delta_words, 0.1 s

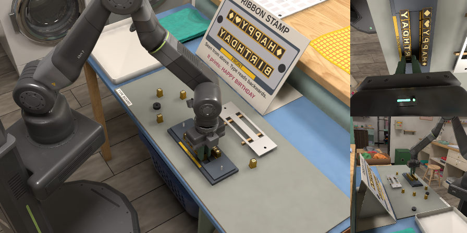R 79 1018 815, 0 100 -1, 84 1 54, 15. Base. Camera 1072, -1 72 69, 100 1 0

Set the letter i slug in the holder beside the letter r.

R down 1 tipaway 0 open 11 B500500500
